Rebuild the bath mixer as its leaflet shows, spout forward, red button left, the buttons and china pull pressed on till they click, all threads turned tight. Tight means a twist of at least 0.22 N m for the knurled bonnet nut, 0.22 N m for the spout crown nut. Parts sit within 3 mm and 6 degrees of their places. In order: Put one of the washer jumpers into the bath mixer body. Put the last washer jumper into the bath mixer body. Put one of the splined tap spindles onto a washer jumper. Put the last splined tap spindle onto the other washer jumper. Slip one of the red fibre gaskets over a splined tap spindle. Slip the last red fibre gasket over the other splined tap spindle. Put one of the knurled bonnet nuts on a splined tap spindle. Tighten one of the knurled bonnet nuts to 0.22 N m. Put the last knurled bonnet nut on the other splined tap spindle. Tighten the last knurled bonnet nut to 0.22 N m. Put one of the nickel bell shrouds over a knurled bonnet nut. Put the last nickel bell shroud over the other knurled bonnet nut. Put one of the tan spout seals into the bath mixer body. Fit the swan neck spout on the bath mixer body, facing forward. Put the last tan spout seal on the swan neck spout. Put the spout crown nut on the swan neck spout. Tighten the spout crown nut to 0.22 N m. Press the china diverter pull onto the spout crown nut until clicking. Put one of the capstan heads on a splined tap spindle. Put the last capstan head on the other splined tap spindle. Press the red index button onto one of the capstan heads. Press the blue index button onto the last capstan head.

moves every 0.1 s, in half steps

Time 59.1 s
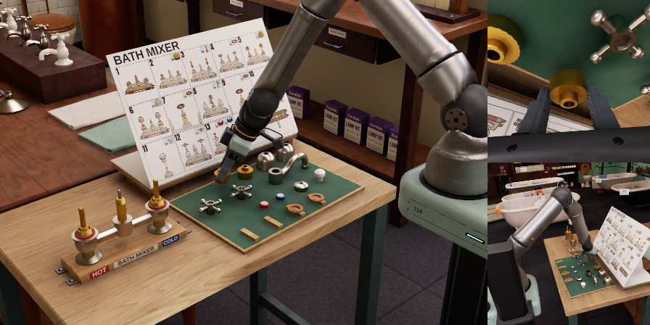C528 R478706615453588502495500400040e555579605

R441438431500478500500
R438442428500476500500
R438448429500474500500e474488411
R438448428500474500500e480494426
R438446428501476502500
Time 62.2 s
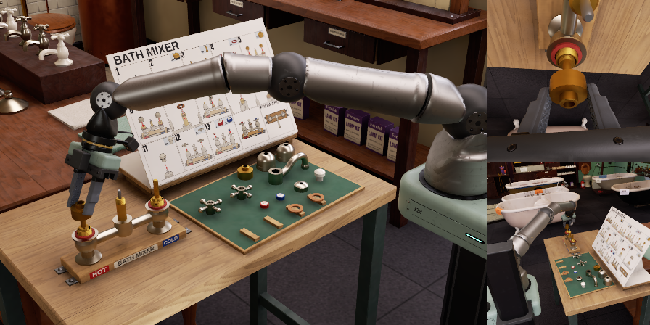C528 R410683536470588463578500437040e517620557

R500508500
R500508500
R500510500
R500510500
R500510500
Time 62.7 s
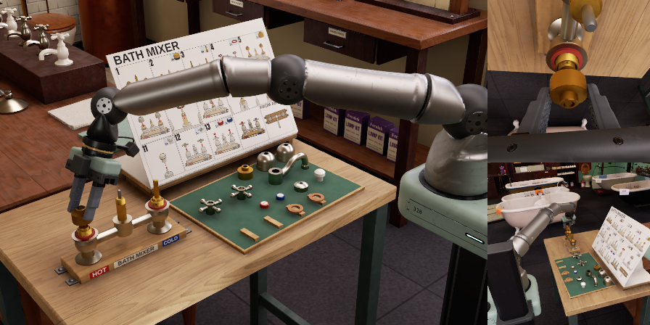C528 R410686536470588463578500437040e517621557

R500510500
R500512500
R501512502
R501510502
R500510500
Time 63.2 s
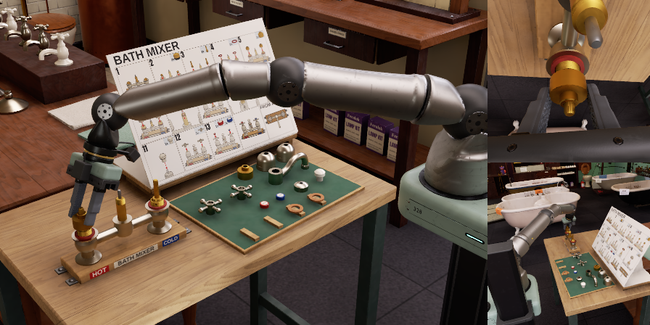C528 R410689536470588463578500437040e517623557

R500510500
R500510500
R500508500
R500508500
hold
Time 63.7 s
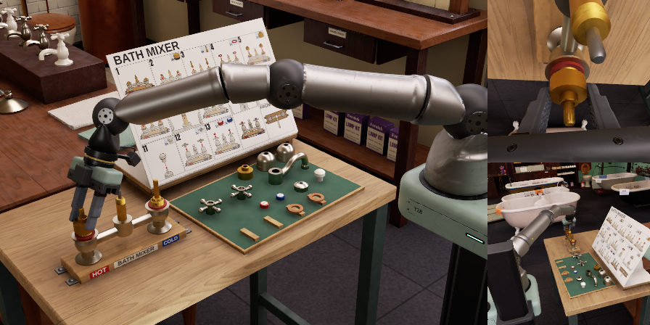C528 R410692536470588463578500437040e516624557

hold
R498504501500520500500
R496504501500546500500
R496504501502572499500e521436438
R497504503502592499500
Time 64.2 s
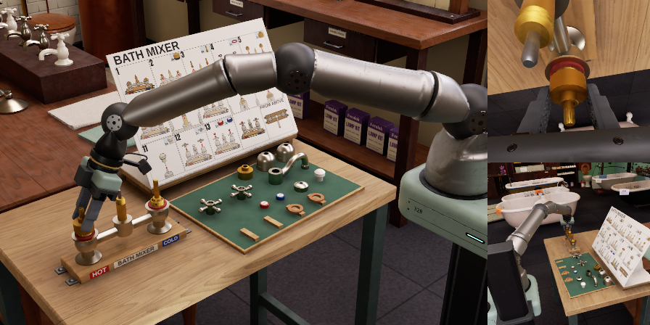C528 R410692537458588479545500411040e519613550

R498504505502598499500
R498502505500598500500
R498502505500596500500
R500500504500596500500
R499500503501580502500
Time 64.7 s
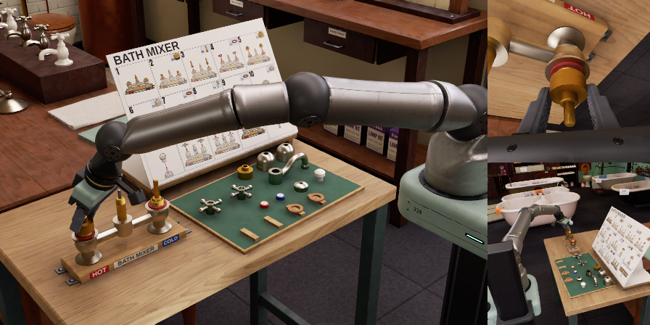C528 R410692538459589521456500410040e523619527

R498500501501558502510
R498500501501518502508
R497500499501474502500
R499500498500438500500
R499502496499414498500
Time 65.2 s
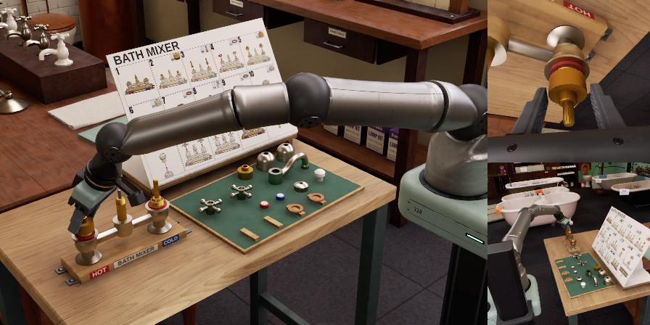C528 R409692538455588514471500404048e523620526

R500502496499406498500
R502500495500404500500e488460584
R502498495498400501500
R500498496498398501500
R500498500500412500500
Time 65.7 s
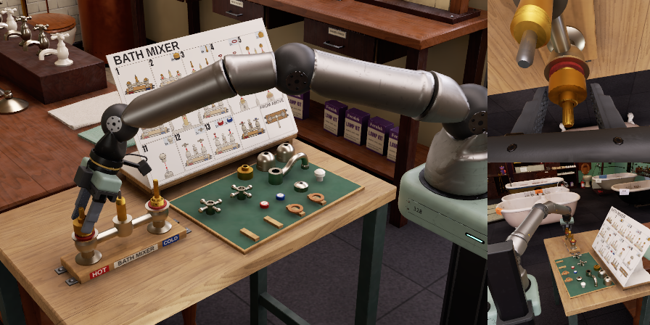C528 R410692536462588472559501420048e520613550

R502500499499434498489
R502500499497472499500
R501502502498518501500
R499502503500558500494
R498502505501586497500
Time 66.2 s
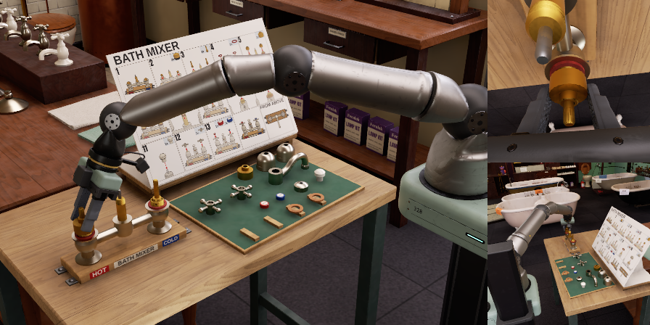C528 R409692536460588475552500415040e519615552

R500502506499598498500
R500502506500600500500
R502502506500598500500
R502500506500598500500
R501500504500590500500
